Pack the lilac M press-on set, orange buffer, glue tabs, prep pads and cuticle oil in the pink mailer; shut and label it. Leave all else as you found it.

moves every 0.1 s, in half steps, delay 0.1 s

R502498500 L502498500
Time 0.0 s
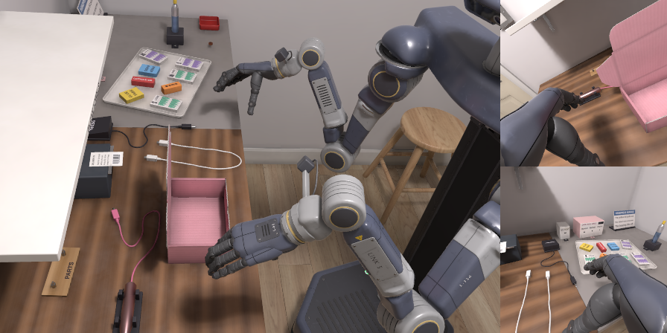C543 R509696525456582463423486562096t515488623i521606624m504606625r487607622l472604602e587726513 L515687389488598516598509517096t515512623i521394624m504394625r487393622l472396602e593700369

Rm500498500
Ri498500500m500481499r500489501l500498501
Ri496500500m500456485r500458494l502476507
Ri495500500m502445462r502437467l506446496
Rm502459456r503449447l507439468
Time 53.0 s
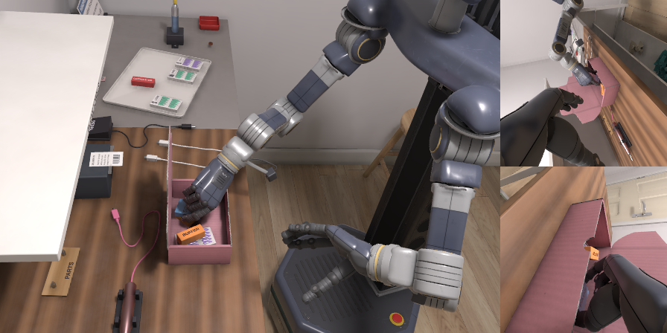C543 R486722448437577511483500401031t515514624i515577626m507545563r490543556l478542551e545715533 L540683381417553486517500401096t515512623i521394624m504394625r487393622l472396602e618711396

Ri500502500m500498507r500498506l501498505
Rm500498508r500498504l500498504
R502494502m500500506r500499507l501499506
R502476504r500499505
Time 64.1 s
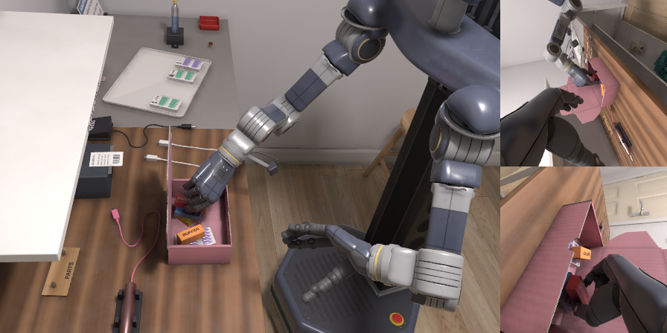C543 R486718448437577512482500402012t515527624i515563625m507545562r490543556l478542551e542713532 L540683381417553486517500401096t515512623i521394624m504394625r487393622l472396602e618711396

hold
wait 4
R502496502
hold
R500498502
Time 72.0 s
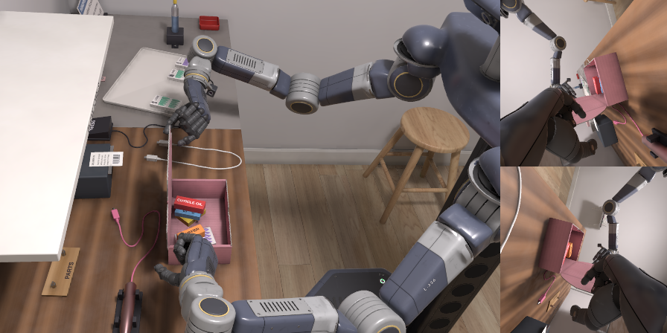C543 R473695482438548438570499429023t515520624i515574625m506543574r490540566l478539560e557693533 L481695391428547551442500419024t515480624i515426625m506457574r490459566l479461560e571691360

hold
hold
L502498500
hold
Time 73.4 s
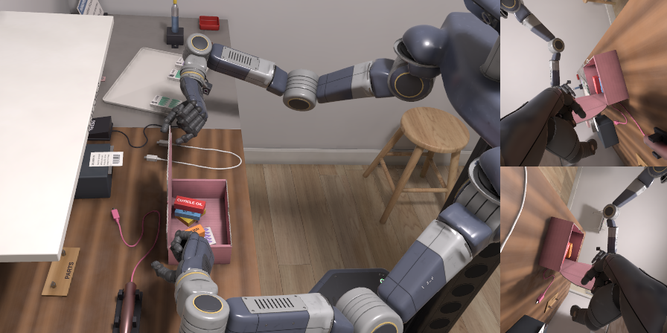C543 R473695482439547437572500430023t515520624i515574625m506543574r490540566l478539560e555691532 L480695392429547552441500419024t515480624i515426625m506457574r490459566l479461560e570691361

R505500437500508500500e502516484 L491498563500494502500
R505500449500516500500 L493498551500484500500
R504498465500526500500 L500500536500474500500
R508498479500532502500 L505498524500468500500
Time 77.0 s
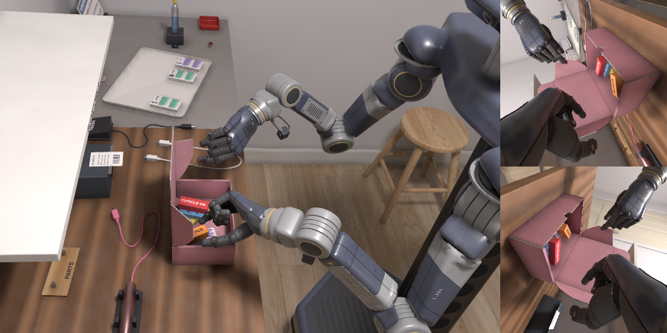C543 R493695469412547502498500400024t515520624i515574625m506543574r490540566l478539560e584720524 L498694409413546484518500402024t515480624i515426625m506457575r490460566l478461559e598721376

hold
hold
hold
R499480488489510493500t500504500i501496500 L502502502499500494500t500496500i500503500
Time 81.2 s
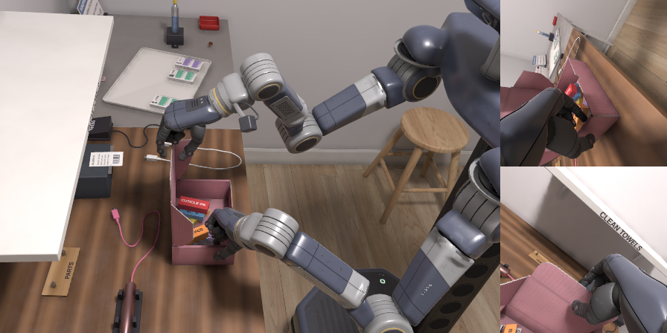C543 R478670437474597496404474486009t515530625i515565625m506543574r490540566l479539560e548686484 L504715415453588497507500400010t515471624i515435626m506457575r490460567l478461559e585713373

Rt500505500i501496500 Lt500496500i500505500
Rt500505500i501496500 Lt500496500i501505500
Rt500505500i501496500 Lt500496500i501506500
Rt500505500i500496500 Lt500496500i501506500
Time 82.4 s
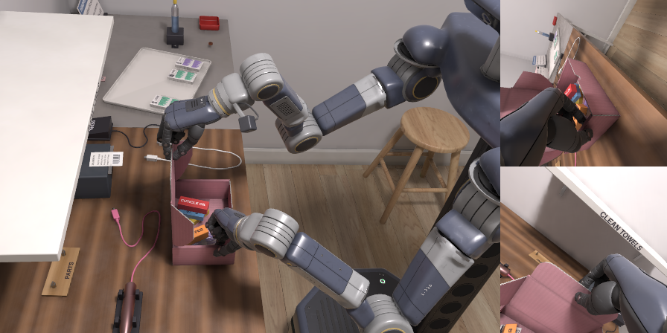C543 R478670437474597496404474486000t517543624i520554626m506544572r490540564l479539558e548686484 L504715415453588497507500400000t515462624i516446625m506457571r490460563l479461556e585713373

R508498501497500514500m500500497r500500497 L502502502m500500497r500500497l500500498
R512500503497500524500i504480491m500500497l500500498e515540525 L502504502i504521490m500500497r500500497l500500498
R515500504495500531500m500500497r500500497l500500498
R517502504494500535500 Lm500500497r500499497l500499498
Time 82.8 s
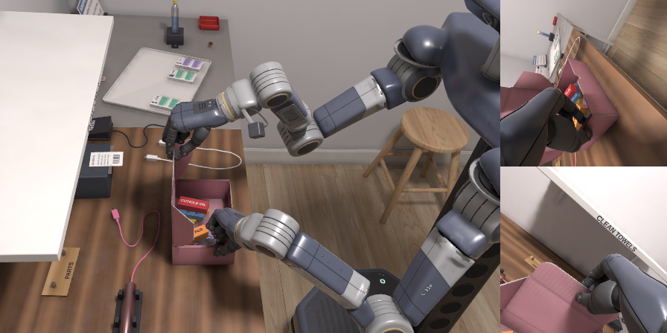C543 R479670437463593495408462487000t515543624i516554625m506544568r490540561l479539555e550690486 L504715415453588497507500400000t515462624i516446626m506457567r490460560l479461554e586713373

R517504504494500535500m500500497r500501497l500501498
R517506504496500535500
R517506504496500535500m500500497l500501498 Lm500499498r499499499l500499499
R517508504496500535500r499501499
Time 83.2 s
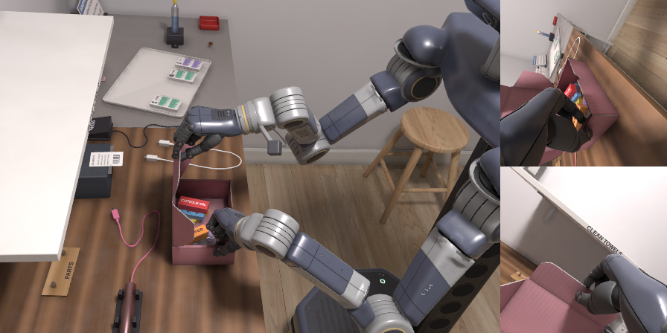C543 R481671437442581492419442489000t515543624i516554625m506544566r491541558l479540553e557702492 L504715415453588497507500400000t515462624i517446626m507457565r490459557l479460552e586713373

R517510504494500535500
R517512504494500535500m500501498l500501499 Lm500499499r500499499l500499499
R517514504496500535500r500501499
R515516504496500535500
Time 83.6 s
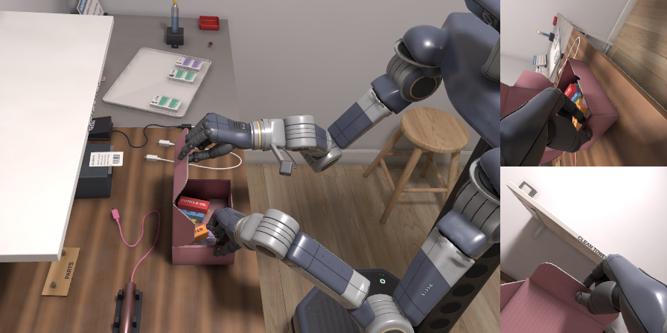C543 R485672438421561489440421492000t515543624i516554625m506545563r490541557l478541551e568713497 L504715415453588497507500400000t515462624i517446626m507455563r490458556l478458551e586713373

R515520504494500535500
R513522505494500535500
R511528505494500535500
R509534505495502533500
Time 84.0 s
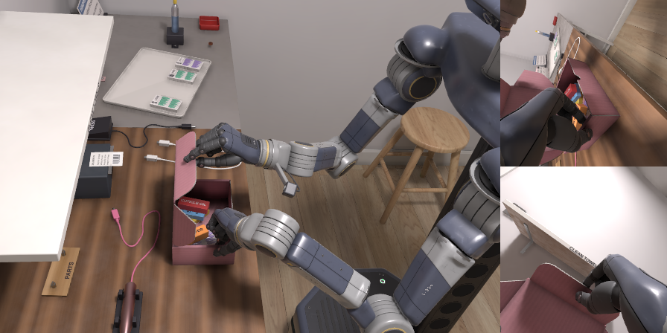C543 R488675438408537487463407495000t515544624i516555626m506545562r490542556l478542551e581721501 L504715415453588497507500400000t515462624i517446626m507455563r490458556l478458551e586713373

R508536503495502529500
R504530502497500524500
R500518502
R498510502498500504500
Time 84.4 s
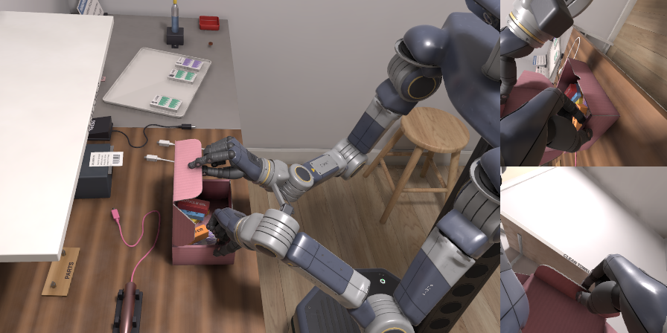C543 R489680438403518486483402497000t515544624i516555626m506545562r490542556l478542551e589725504 L504715415453588497507500400000t515462624i517446625m507455563r490458556l478458551e585713373

hold
R498504502
hold
Rt502514494i503484493r500501500 Lt504479492r500499500
Rt501505498i501494498
Rt500499500i500501500r500499500
Rt500498500i500502500r500499500
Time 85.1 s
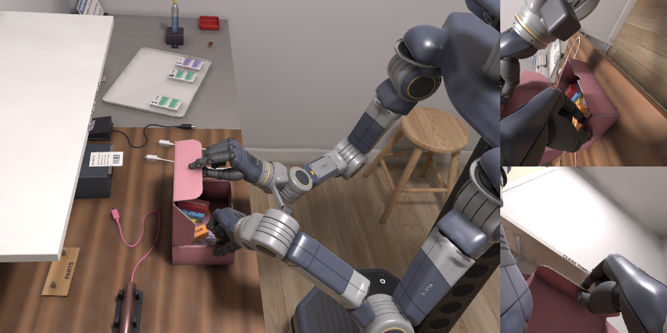C543 R490680438402516486484401497000t515543624i516556626m506545562r490543556l478542551e589725505 L504715415453588497507500400000t515462624i517446625m507455563r490457556l478458551e585713373

Rt500497500i500503500
Rt500496500i499503499
Rt500487500i499510499m500499505r500500503l500499504
Rt500487500i499509498m500499504r500499504l500499503
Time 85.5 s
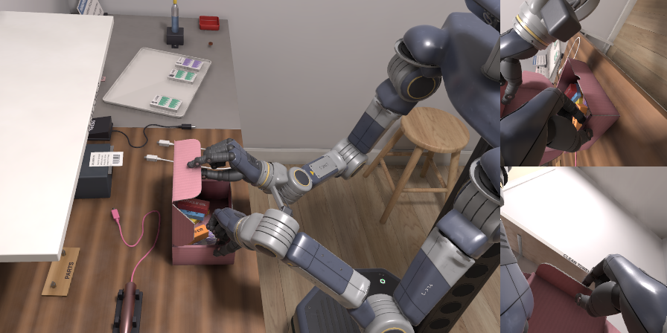C543 R489681438402517486483401497000t515540624i515562626m506545562r490542556l478542551e589725505 L504715415453588497507500400000t515462624i517446626m507455563r490457556l478458551e585713373

Ri499508499m500499508r500499507l501498506
Ri500503499m500500505l500499503
R502500502500500498500m500500506r500500504l500500503
R504510502502500496500i500498500m500500502l500500502
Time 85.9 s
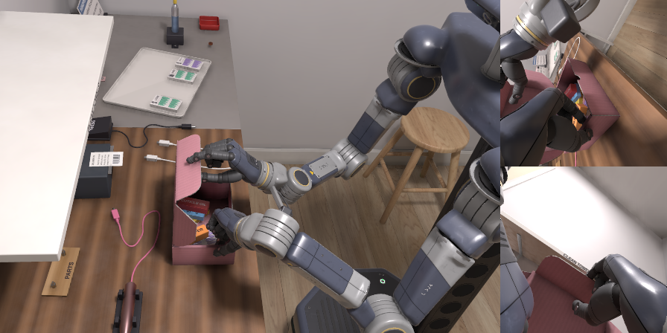C543 R489681438402517486483401498015t515528624i514572625m506543570r490540563l478539556e589725505 L504715415453588497507500400000t515462624i517446625m507455563r490457556l478458551e585713373

R506520501501500492500i500496500m500500502r500500502l501499502
R504524502501500488500m500500502l501499502
R502526502502500484500i501493500
R498528502504500477500i501491500m500500502
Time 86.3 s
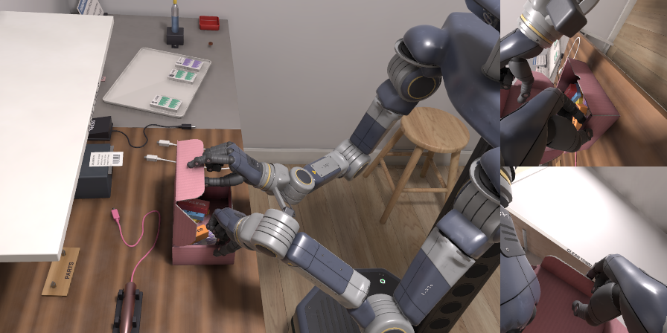C543 R490685438404524486476403497016t515527624i514574625m506543573r490540566l479539559e591725505 L504715415453588497507500400000t515462624i517446626m507455563r490457556l478458551e585713373

R494524501505500471500i501490500
R490520499505500467500i501490499
R488518499504500465500i501491499
R486514499505500469500i501492499
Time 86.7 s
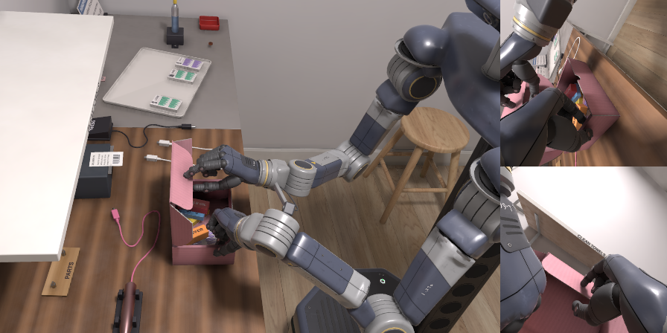C543 R489690438411545487456410494013t515527624i515568626m507543575r490540566l479539559e591725503 L504715415453588497507500400000t515462624i517446625m507455563r490457556l478458551e585713373

R488508499504500477500
R494504499503500486500
Ri500499499
Ri499500500
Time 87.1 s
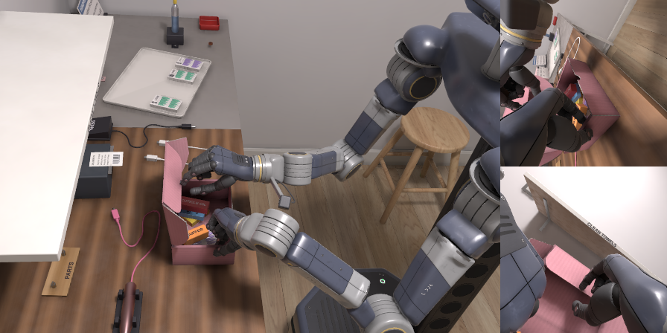C543 R487693438419557488443418492010t515527624i516563625m507543575r490540566l479539559e586723501 L504715415453588497507500400000t515462624i517446625m507455563r490457556l478458551e585713373

Ri499502500
Ri499503500
Ri500503500
Ri500503500
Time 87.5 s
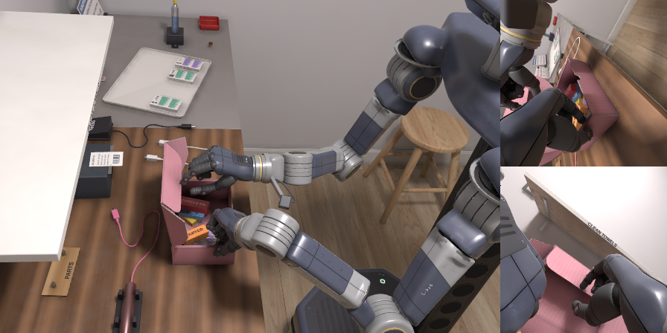C543 R487693438419557488443418492011t515528624i515564625m507543575r490540566l479539559e585723501 L504715415453588497507500400000t515462624i517446626m507455563r490457556l478458551e585713373

Ri500503501
hold
Ri499502501
hold
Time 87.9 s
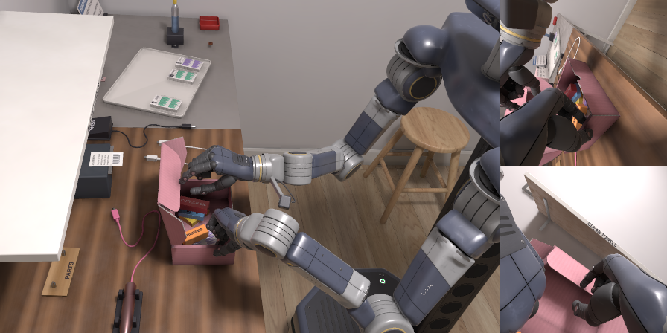C543 R487693438419557488443418492013t515528624i515567626m507543575r490540566l479539559e585723501 L504715415453588497507500400000t515462624i517446625m507455563r490457556l478458551e585713373

Rt500495501i499507500 Lt503484494i503516493
Rt500489500i500514499 Lt501495498i501505498
R500498502i500515499 Lt500501500i499499500
Rt500493500i500512499 Lt499502500i498498500
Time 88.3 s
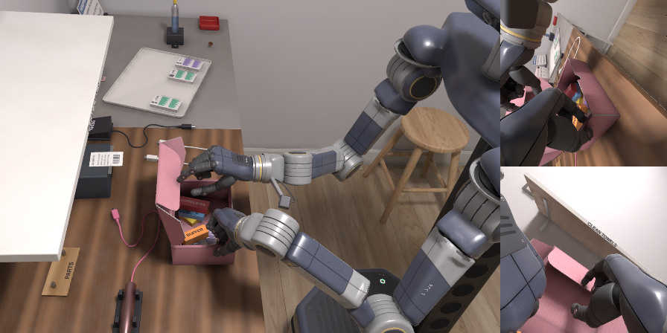C543 R487693438419557488443418492024t515521624i515577625m507543575r490540566l479539559e585723501 L504715415453588497507500400000t515463624i518445626m507455563r490457556l478458551e585713373

Lt500503500i499497500
Lt500504500i499497500
Ri500499500 Lt500511500i499487499m500502503r500502503l500502503
Ri500497500 Lt500519500i499480499m500501503r500503504
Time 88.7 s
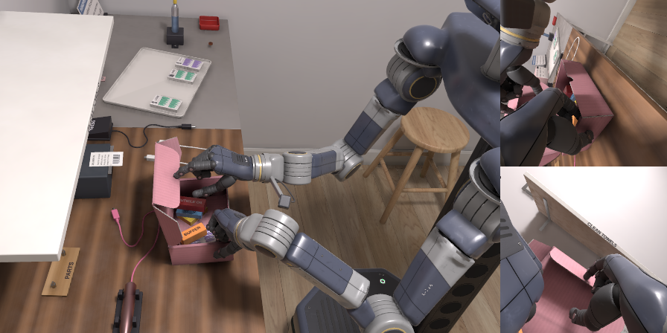C543 R486693438419557488443418492033t515516624i515586625m506543575r490540566l479539559e585723501 L504716415453588497507500400003t515467624i516442626m507455563r490457556l478458551e586713373

Ri500495501 Lt500515500m500501507r500502506l501502506
Ri500494501 Li500491500m500500506l501500504
Ri501494501 Lt500503500m500500506l501500502
Ri501495500 Lm500500505r500500502l500500502
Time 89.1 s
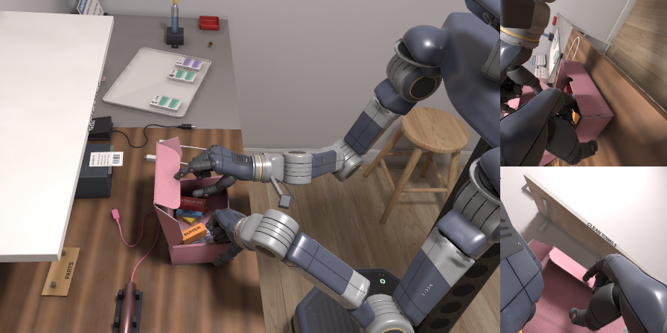C543 R487692438419557488443418492031t515516624i515582625m506543575r490540566l479539559e585723501 L504716415453588497507500400028t515483624i515423625m507456570r490460562l479460556e586713373

Ri501495500 Lr500500502
Lr500500502
Ri500496500 Lr500500502l500500501
Lr500500502
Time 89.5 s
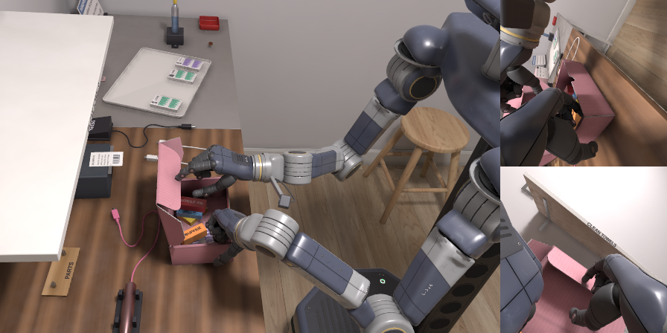C543 R487692438419557488443418492030t515516624i515579626m506543575r490540566l479539559e585723501 L504716415453588497507500400029t515484624i515423625m507456574r490460564l478460558e586713373

R504498500 L500496500l501500501
R514488503 L502478500e487486487
R526476503 L502460500500498498500
R537470504 L505454487507492493500l500501501
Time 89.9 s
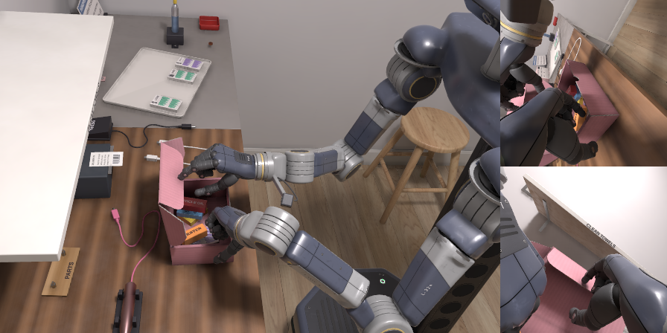C543 R488691438419557488443418492029t515516624i515577626m506543575r490540566l479539559e586723501 L504713415453588497508500400029t515484624i515423625m507456574r490460566l479460559e585712372

R543466506i500500499 L507456475517486486500
R544464515495498494500 L506466459526478479500
R537464528489494487500i500502500 L503476453533472474500
R515466545482492480500 L499480456535468472500
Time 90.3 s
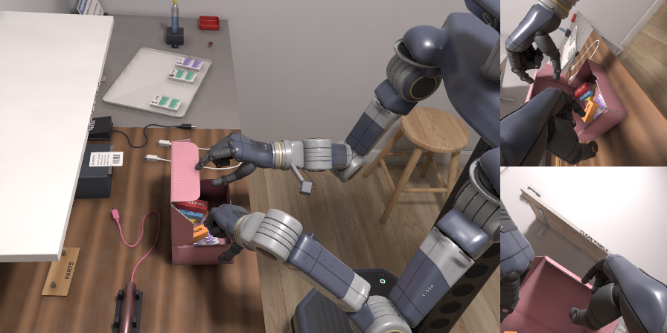C543 R497684440421559486441420493028t515516624i515576625m506543575r490540566l479539559e587724501 L505705408464593505521513403029t515484624i515423625m507456574r490460566l479461560e582709369

R496468557477490474500i500500501e472488517 L494482460533468472500
R487472564473488473500 L486484467533470472500
R483476566473486471500i500499500 L483484472533470472500
R479482565473486471500 L479484476533470472500
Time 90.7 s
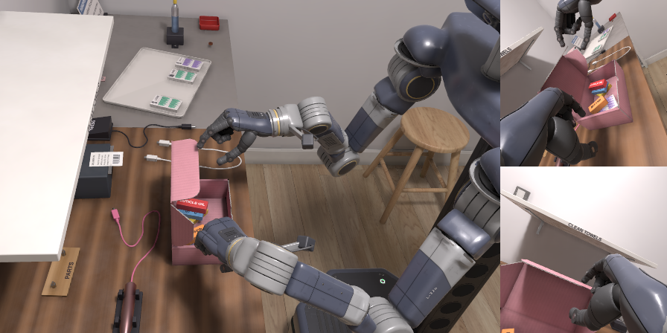C543 R497678452435569468427432502029t515516624i515577626m506543575r490540566l479539559e583722505 L503701400482595524548530417029t515484624i515423625m507456574r490460566l479461560e581708368

R476488563475486470500 L476484480533468472500
R474496561475486470500 L472484485533468470500
R472502557473488473500 L470486487531470471500
R469510550473488473500 L469488491531470473500
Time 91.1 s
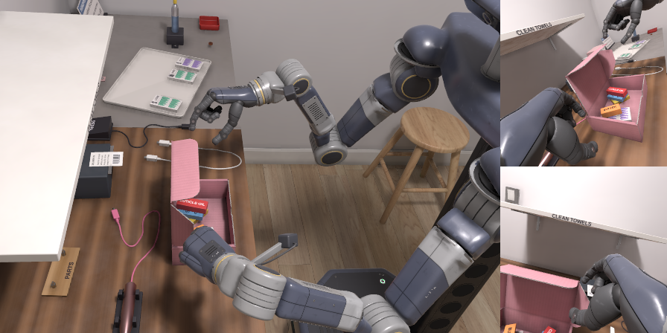C543 R492676464453573451415448504029t515516624i515577625m506543575r490540566l479539559e576718510 L499698397494590542570534437029t515484624i515423625m507456574r490460566l479461560e579706368

R466516544475486470500 L469488495531468473500
R466520538475486470500 L468488497531468471500
R465526530473486473500 L466488500531468471500
R464532522473486473500 L468490501531468473500
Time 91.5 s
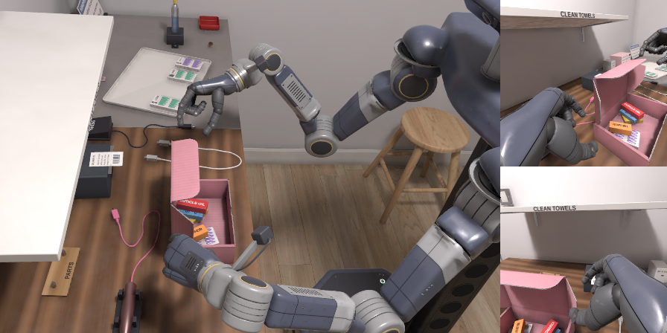C543 R485680474477568431404471503029t515516624i515577625m506543575r490540566l479539559e571715515 L490695396501576565591527467029t515484624i515423625m507456574r490460566l479461560e576705369

R461536516475486472500 L468490503531468473500
R463536510477488474500 L470492505531468473500
R466536504479488476500 L472492505529468473500
R474530501484490480500 L479494506524474477500
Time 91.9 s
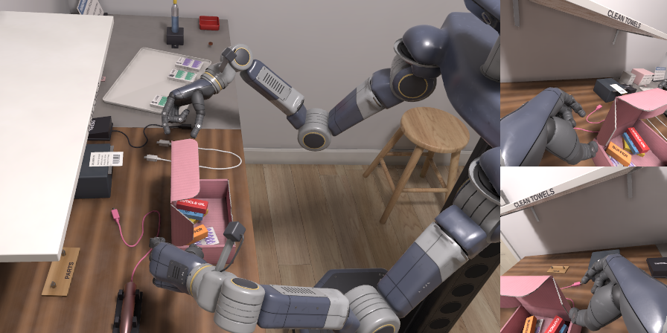C543 R478687476496558419401489498029t515516624i515577625m506543575r490540566l479539559e566711517 L484693398499561579599513492029t515484624i515423625m507456574r490460566l479461560e575705372

R482520498489494487500 L485496506518482484500
R492508499495498494500 L492496503509490493500
R498502500500500498500
L504498500500500500500
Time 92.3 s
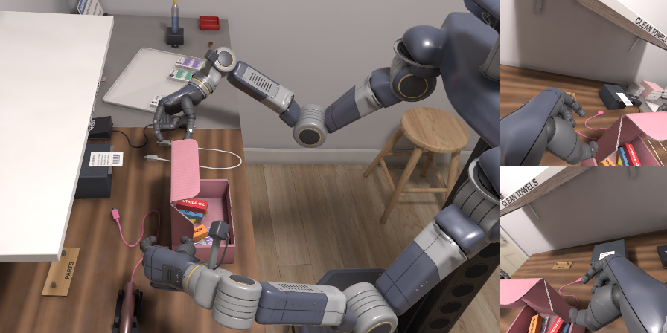C543 R473692476507550414400500492029t515516624i515577625m506543575r490540566l479539559e563708517 L479691399494550586600500507029t515484624i515423625m507456574r490460566l479461560e575705373

hold
R502498498 L500500502
R496498482500498500500 L498500516500498500500
R493500469500496500500 L495498533500496500500
R499500468 L501498532
